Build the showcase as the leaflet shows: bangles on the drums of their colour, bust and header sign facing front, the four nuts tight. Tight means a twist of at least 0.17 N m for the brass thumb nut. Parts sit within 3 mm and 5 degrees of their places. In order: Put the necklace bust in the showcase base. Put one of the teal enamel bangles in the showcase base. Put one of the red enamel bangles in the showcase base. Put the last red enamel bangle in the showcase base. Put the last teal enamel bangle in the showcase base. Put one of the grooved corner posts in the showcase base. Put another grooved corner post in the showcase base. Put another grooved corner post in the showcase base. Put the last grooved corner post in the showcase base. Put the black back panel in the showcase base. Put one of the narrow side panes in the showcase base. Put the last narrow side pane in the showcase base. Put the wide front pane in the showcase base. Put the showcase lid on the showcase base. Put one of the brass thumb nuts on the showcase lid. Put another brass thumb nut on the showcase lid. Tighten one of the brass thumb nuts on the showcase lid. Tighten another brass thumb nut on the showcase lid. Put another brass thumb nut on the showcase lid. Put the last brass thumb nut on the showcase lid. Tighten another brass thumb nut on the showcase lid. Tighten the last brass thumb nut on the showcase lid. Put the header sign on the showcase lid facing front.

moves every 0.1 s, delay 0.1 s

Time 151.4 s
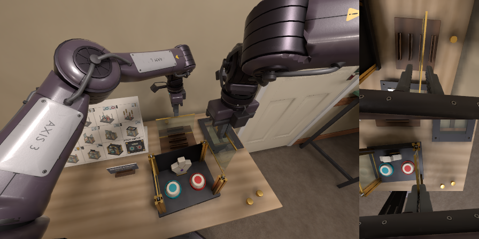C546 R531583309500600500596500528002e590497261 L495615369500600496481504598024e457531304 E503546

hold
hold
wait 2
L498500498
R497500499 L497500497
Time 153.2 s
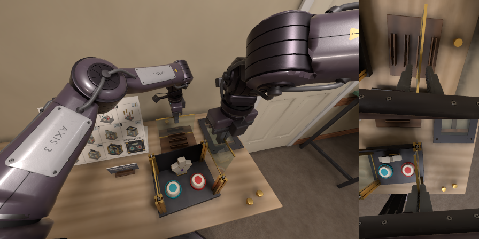C546 R531588307499600504596500529002e593499262 L495629369501600497481504598024e458539306 E503546

R498506502498500499500
R498508505496500499500
R497505504497500499500
hold
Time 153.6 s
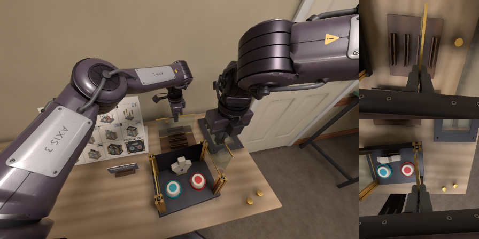C546 R531591309500600500596500529002e590500265 L495629369501600497481504598003e458539306 E503546

R499499498
hold
hold
hold
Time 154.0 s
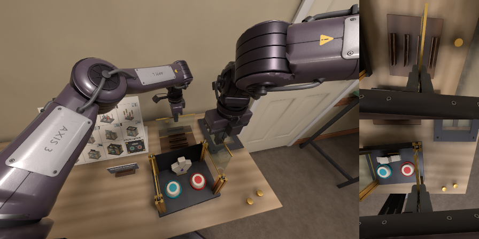C546 R531591309500600501596500529002e590500265 L495629369501600497481503598002e457539306 E503546

R499511499
R499525499
R499538499e496513519
R499545499e495516523
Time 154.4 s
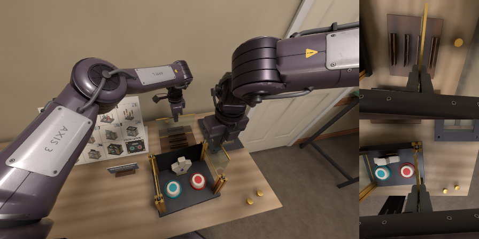C546 R531598309500600500596500529002e590502268 L495629369501600497481503598002e458539306 E503546

R499547498e494518524
R499544498e493519523
R500534498
R500523499e499517515
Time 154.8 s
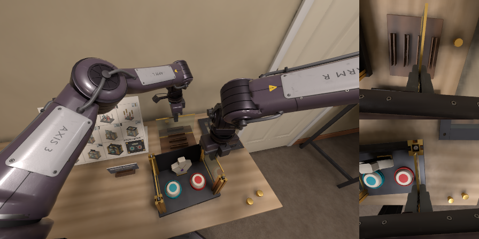C546 R531619309500600500596500529002e588509277 L495629369501600497481503598002e458539306 E503546

R499514499e502516512
R499509499e502513508
R499504499e501508505
Re500503502
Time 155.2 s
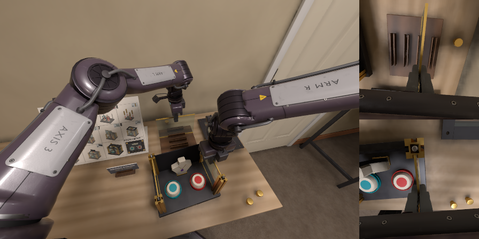C546 R530625309500600500596500529002e588515282 L495629369501600497481503598002e457539306 E503546

hold
hold
R500500499500500500512
hold
hold
